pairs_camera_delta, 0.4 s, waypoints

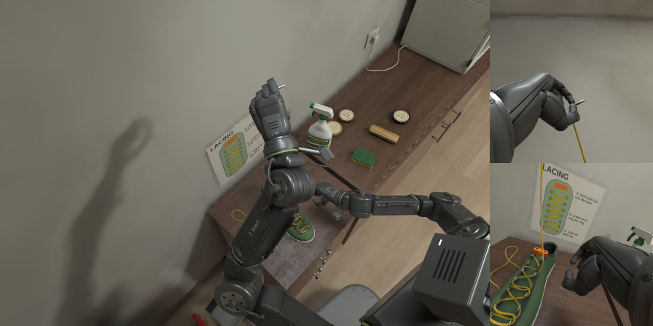R 251 131 1213, -42 40 81, -48 -86 18, 5, tips 14 27 90, 15 52 92, 6 36 63, -8 34 56, -18 32 50. L 58 -148 641, 1 -70 71, 39 66 64, 0, tips 15 -32 91, 16 -43 92, 6 -37 55, -8 -35 48, -18 -35 44. Base. Camera 1295, -10 -50 -86

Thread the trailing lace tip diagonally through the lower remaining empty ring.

R: position x=+0 y=+0 z=+0 grip=+1 thumb thumb_x=+0 thumb_y=+0 thumb_z=+0 index index_x=+0 index_y=-1 index_z=+0 middle middle_x=+0 middle_y=+0 middle_z=+0 ring ring_x=+0 ring_y=+0 ring_z=+0 little little_x=+0 little_y=+0 little_z=+0 | L: position x=-88 y=+83 z=-10 rotation rx=-2.8 ry=-0.5 rz=-2.6 thumb thumb_x=+1 thumb_y=-4 thumb_z=-3 index index_x=+1 index_y=+4 index_z=-2 middle middle_x=+0 middle_y=+0 middle_z=+0 ring ring_x=+0 ring_y=+1 ring_z=+1 little little_x=+0 little_y=+0 little_z=+0 | base forward=+0 left=+0 turn_left=+0.0
